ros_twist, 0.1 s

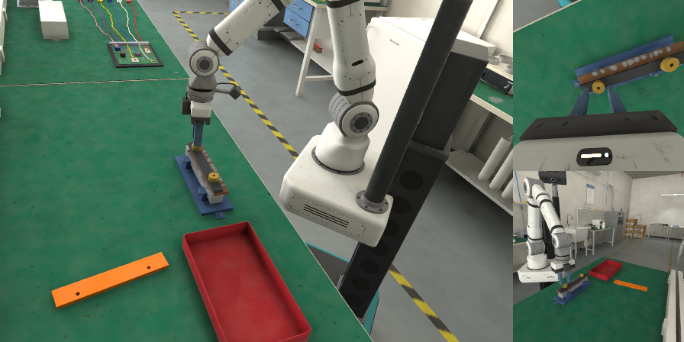R 409 254 102, 0 1 -100, -58 81 0, 35. Base. Camera -49 1059 689, 26 -77 -59, -89 -42 15

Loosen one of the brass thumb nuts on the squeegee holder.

twist: {linear: {x: 0.002, y: -0.007, z: -0.045}, angular: {x: 0.00, y: 0.00, z: 0.00}}
gripper: {position: 0.035}
cmd_vel: {linear: {x: 0.000, y: 0.000}, angular: {z: 0.00}}
